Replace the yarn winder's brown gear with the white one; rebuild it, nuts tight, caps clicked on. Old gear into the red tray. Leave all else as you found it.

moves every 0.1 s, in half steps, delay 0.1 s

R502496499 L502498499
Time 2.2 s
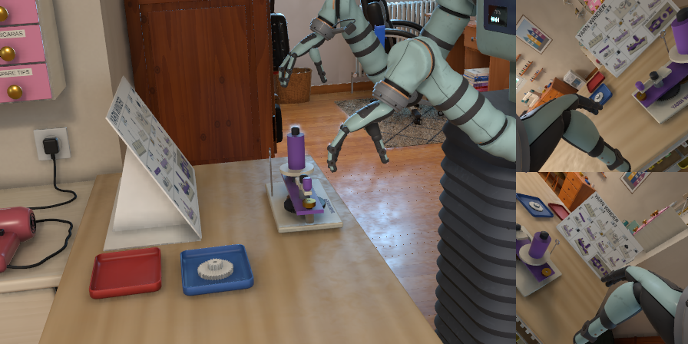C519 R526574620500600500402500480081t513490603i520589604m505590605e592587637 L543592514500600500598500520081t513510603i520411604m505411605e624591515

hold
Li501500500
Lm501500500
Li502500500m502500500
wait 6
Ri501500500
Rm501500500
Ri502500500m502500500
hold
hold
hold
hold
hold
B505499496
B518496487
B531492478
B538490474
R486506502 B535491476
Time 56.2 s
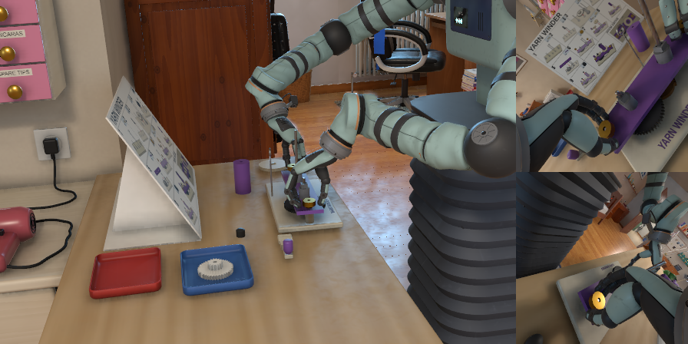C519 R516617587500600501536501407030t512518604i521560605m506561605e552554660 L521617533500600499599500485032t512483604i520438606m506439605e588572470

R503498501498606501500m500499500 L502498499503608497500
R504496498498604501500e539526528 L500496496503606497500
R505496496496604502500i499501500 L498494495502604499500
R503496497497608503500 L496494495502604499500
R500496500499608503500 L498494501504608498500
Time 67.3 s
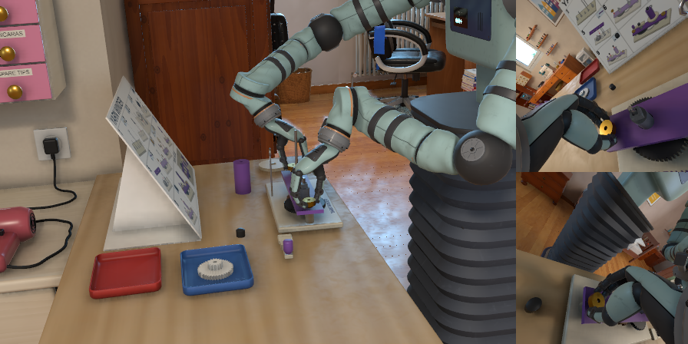C519 R516617587500600500586500450021t512521604i520556606m505555605e542549644 L521617533500600500587500549022t513478604i520443605m505444605e590583489

R503496501500570500500t501498500i500503500m500502500 L501496502500568500500t500502500i500498500m500498500
R503496501500590500500t501496500i500505500m500504500 L501496502502588499500t500504500i500496500m500496500e476428403
R503498501500602500500m500504500 L503498501502600499500i500497500
R501498502500606500500t500498500 L504496498502604499500
R501498502501608502500 L504496498503606497500
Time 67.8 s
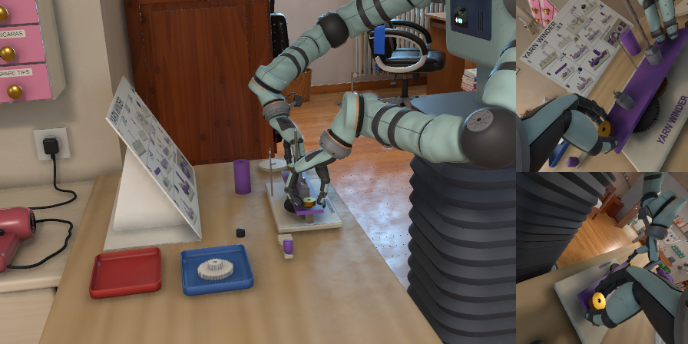C519 R516617587500600502528502404030t513517604i520561606m505560605e549549660 L521617534500600498597499475029t513481604i520439606m505440605e585569468

R503496501499604503500 L501496497503602497500m501499500
R505494498496598502500e535524532 L500496496504598498500
R505494496495596502500 L498496496504596498500
R503496497497598503500 L497496497502594499500
R501494497497602503500 L498494501502598499500
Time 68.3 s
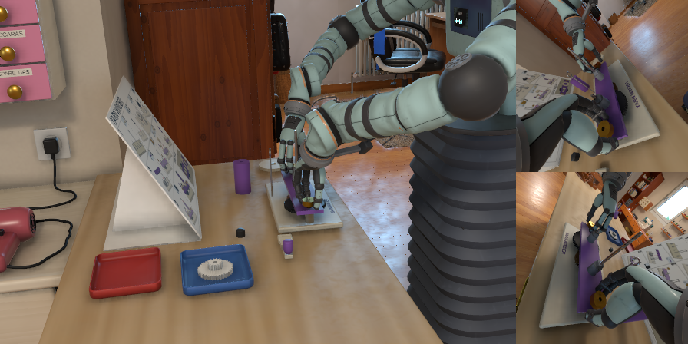C519 R516617587502600502439503421031t513517604i520561606m505561605e558553671 L521617533500600498536498407030t513482604i520439605m506439605e574547460

R501492497498606505500 L502494504504604498500
R501494497500608504500 L502494504504606498500
R501494497500608504500 L501496502501606497500
R501494497500598504500 L501496502499596498500
R502494499500580504500 L503496503499578498500
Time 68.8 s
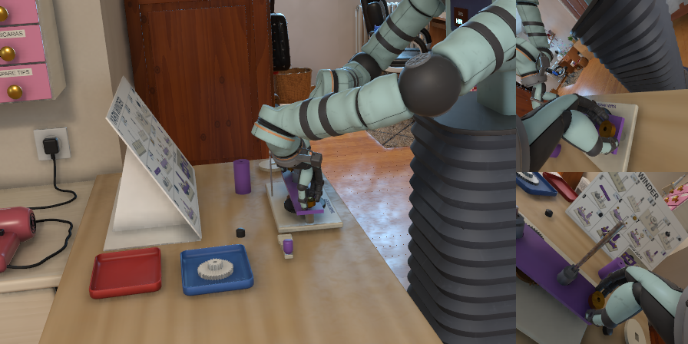C519 R516617587502600500400502508031t513517604i520561606m505561605e569576656 L521617533500600500443500418030t513482604i520439605m506439605e563549476

R502496499502552504500 L505496502497550499500
R504496498502522504500 L503496501498522501500
hold
hold
L503498501
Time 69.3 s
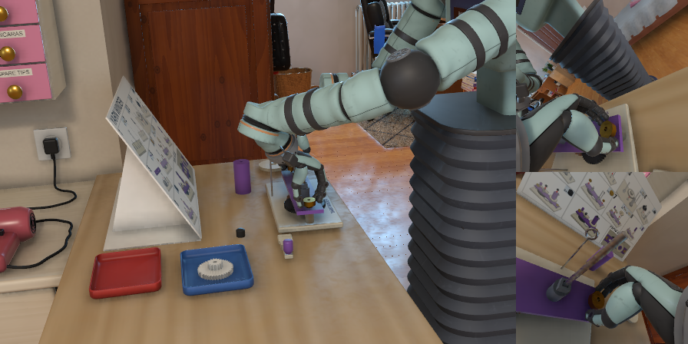C519 R516617587501600501408500538031t513517604i520561606m505561605e576585642 L521617533500600500421500439030t513482604i520439605m506439605e558549485

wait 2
Rt500501500i500498499 Li500501500m500501500
R501496502500498500500t500506500i500494499m500496500 L503496501500498500500t500495500i500506500m500505500
R501496502500496500500 L503496501500496500500
R502496499500496500500i500496500m500496500 L503498501500494500500i500506500m500505500
R502498499500494500500t500504500i500497500m500496500 L503498501500494500500t500501500i500505500m500505500
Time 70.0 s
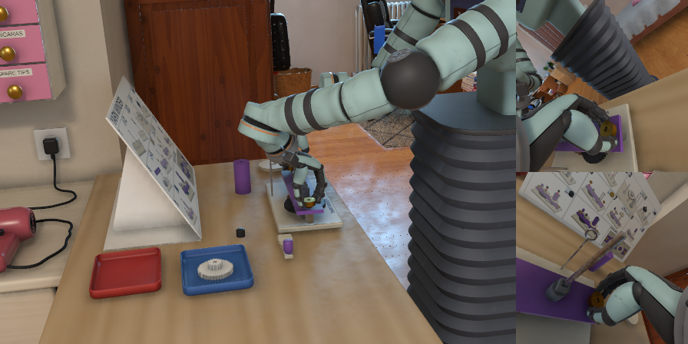C519 R516617587500600501407500536023t513522605i520557605m505558605e575584643 L521617533500600500422500438024t513480605i520444606m506443605e558549485

R503498501498492501500t500499500i500501500m500496500 L503496501500492500500t500497499i500502499m500501499
R503496501500486500500m500496500 L503498501500486500500t501490497i499504498m499503498
R502498499500466500500t500506498i500497499m500499499 L502498499500466500500t501482495i499507497m499505497
R502498499500442500500t501513497i500493499m500496498e465450573 L504496498500440500500t502482495i498508498m499506498e524498452
R502496499500416500500t501511497i500495499m500497498 L504496500500416500500
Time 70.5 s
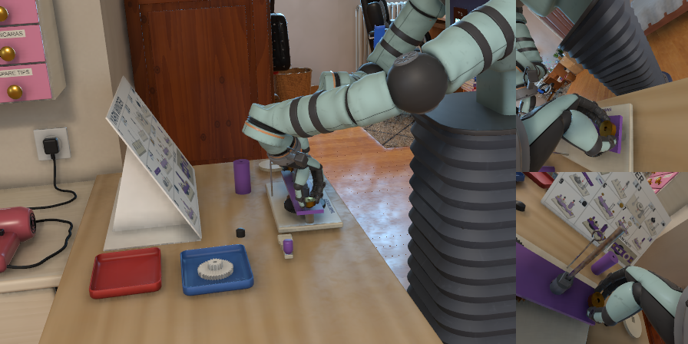C519 R516617587500600501401500516021t513522604i520557605m505555605e573582648 L521617533500600499437500422020t512478604i520446605m505446604e560549481

R503496501499400498500t501511497i499495499m500496498 L504496500500400500500
R503496501497394499500t501513497i499495499m500495499 L504496498501394502500
R503496501497392499500t501514496i499493498m500494498 L504498498501394502500
R503496501499398498500t502515496i499492498m500493498 L504498498501400502500
R504496498499406498500i499491498m500492497e442408507 L505498502503408501500e527502472
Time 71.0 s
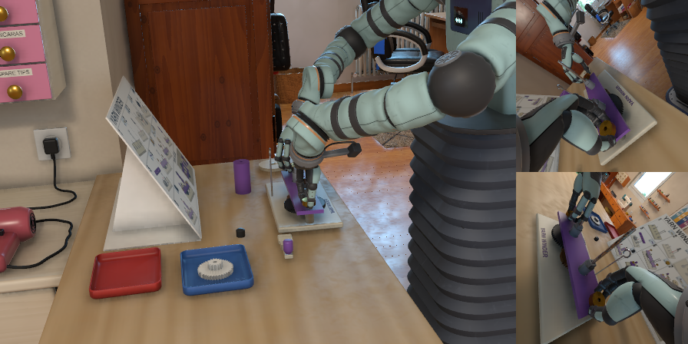C519 R516617587499600501430500428019t512525604i520557605m505556605e562560669 L521617533501600498527498404019t511477604i520446605m505446604e571547463

R503496501499410498500 L505498502503412501500e540546486
R501496502499412498500t503515495 L505496502501410502500
R501496502500410500500 L505496502499406503500
R503496501499402498500 L503498501499400503500
R502496499499394498500 L503498501499394503500t505485496i499510497m500507497
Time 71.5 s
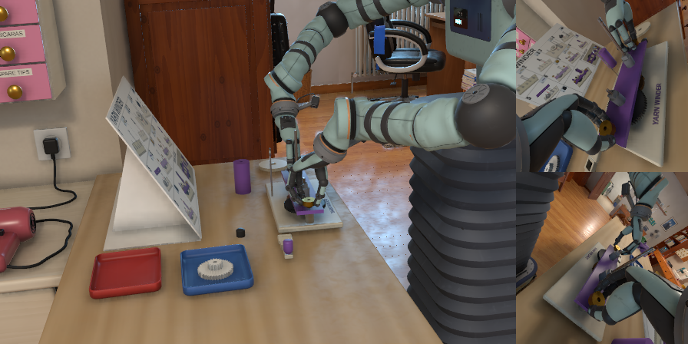C519 R516617587499600501510501400018t513525604i521557605m505555605e550544667 L521617533501600500591499459019t511477604i520445606m505445605e581558461

R502496499499392498500 L503496501498390501500
R504494500500396500500 L501496502498396501500
R504494500502414499500i498490497 L503496503496414502500
R503494501503438501500 L503496503496436502500
R503494501501468502500 L503496503496466502500
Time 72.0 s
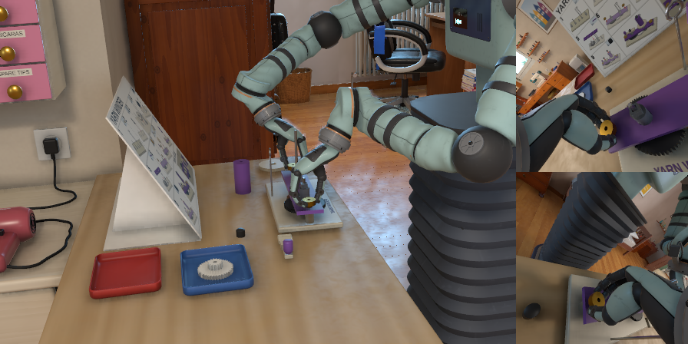C519 R516617587500600499585499447019t513524604i520556605m505555605e543547647 L521617533501600501588499547019t512477604i520446605m505446604e587579482

R503496501503490501500
hold
hold
R503494503500504500500t501510497i499494498m500495498 L503496503500502500500t502490497i499506498m500503499e491492495
R503494503500508500500t500502500i500499500m500499500 L503496503500506500500t500498500i500502500m500501500e491490491
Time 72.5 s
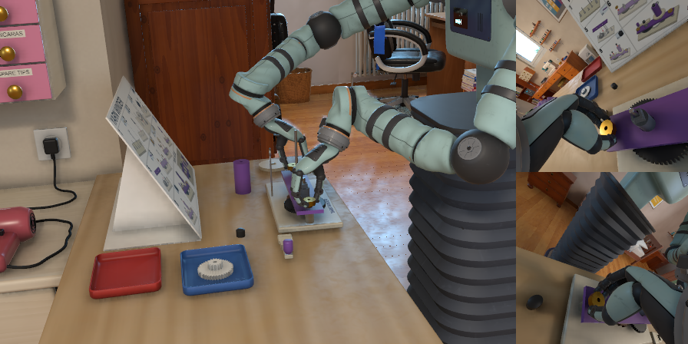C519 R516617587500600500589500454019t513524604i520556605m505555605e541547643 L521617533500600500584500554019t513477604i520445606m505446604e589583489

R503496503500512500500t500499500i500501500m500501500 L503496503500512500500t500501500i500499500m500499500
R503496503500520500500t500499500i500501500m500502500 L503496501500520500500t500502500i500499500m500499500
R503496501498542501500t501498500i500502500m500502500e508496536 L501498502500542500500t500502500i500499500m500498500
R503496501498568501500t501498500i500503500m500502500 L501498502500568500500t500503500i500498500m500498500
R503498501500588500500t501497500i500504500m500503500 L503498501499588498500t500504500i500496500m500496500
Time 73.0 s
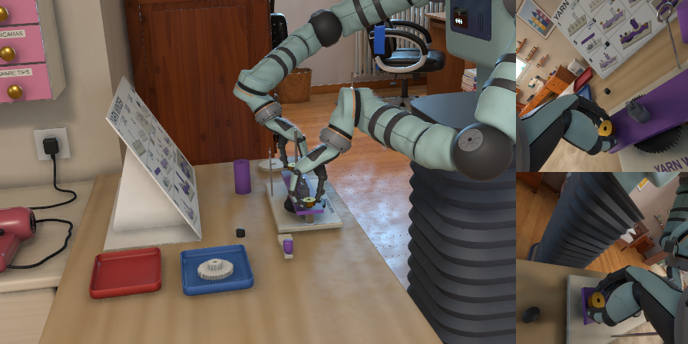C519 R516616587500600500574500432024t512521604i520558605m504557605e543547648 L521617533500600500595500530024t513479604i521443606m504443605e587578481

R503498501500600500500 L502496499501600497500t500503500m500497499
R503498501498606501500t500498500i500501500 L504496498502606499500e477410425
R503498501499606503500t500498500m501501500 L504496498504606498500m501499500
R503496501498598501500m501501500 L501496497504598498500
R505496498496588500500e529518529 L498496496504588498500
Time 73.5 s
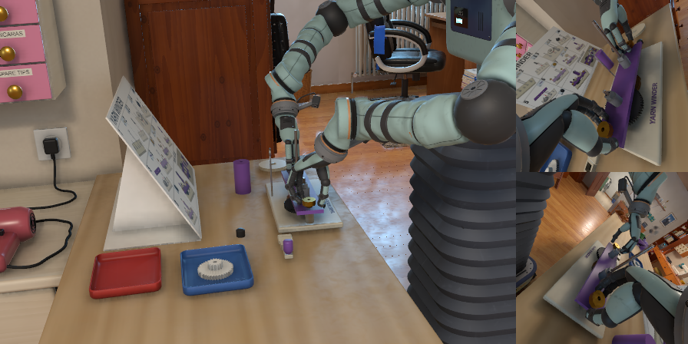C519 R515617588500600502488502401029t513518604i520561605m505560605e550543666 L522617534501600499580499440030t513482604i520439606m505440604e580557461

R506496495496586502500e555578523 L498496496502586499500
R504496498499590503500e560596506 L498494496500588500500
R499496503499596503500 L497494499502592499500m500499500
R500496500500600504500 L499494503504600498500
R499496498500606504500 L503496503503606497500
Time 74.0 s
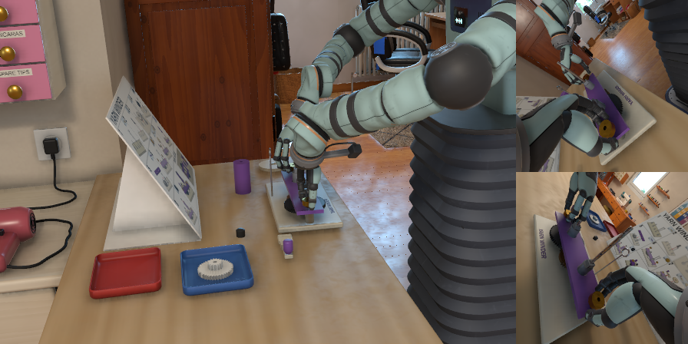C519 R516617588501600500417501445030t513518604i520561605m505561605e561558669 L521617533500600499507499400031t513482604i520439606m505439605e570544463

R499496498500608504500 L503496501501608497500
R502498499501602502500 L501496502500602500500
R504496498501586502500 L502496504500586500500
R504496500503562503500e528544421 L503496503499562498500
R504498500503532503500 L504496500497532499500
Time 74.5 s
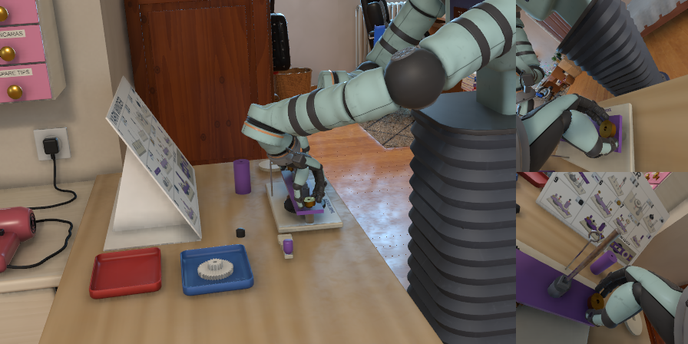C519 R516617587501600499405501530030t513518604i520561605m505561605e572581649 L521617533500600501426501433031t513482604i520439606m505439605e559548482

L503496501
hold
hold
hold
Rt500504500i500496500m500496500 L502498499500498500500t500497500i500506499m500503500
R502496499500496500500t500505500i500494500m500495500 L502496499500496500500t500495500i500507499m500508500
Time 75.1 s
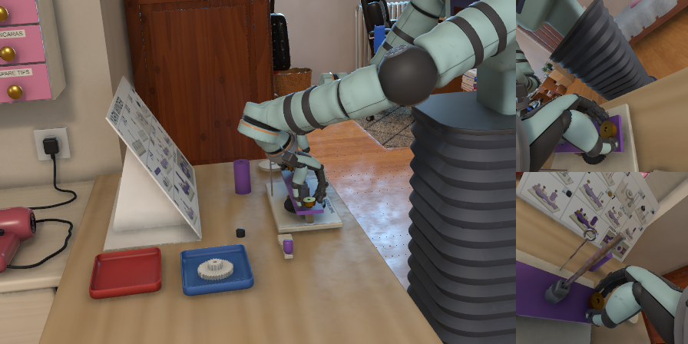C519 R516617587500600500408500539030t513518604i520561605m505561605e574583643 L521617533500600500421500439031t513482604i520439606m505439605e558547486

R502496499500494500500 L503496501500494500500m500509500
R501496502500494500500t499504500i500494500m500495500 L503498501500494500500t500496500i499505500m500504500
R501496502500492500500t499499500m500495500 L503498501500494500500t500501500i499502500m500502500
R503498501500488500500t500504499i499498499m500499499 L503496501500488500500t501493498m500501499
R503498501500466500500t500511497i499495498m500497498 L503498501500464500500t501487496i499504498m500505498
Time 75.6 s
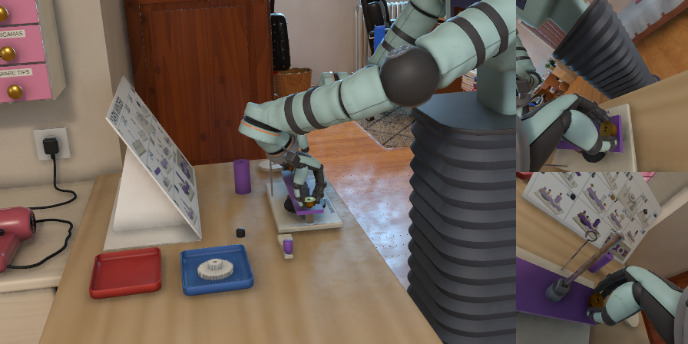C519 R516616587500600500406500534021t513521605i521555606m506555606e573582645 L521617533500600500424500435022t512480605i520446605m505445605e558547485

R502498499500440500500t501518495i498493497m499494497 L502498499500440500500t501487497
R503496501500418500500t501518495i499492498e459428587 L504496498501418502500t501488497i499505498e535498431
R503496501499402498500i499492498m500493498 L503496501501402502500
R502496504499394498500 L502498499500396500500t502487497i499506499m499506498
R503496503499394498500t500516495 L502498499500394500500t503485496m499507497
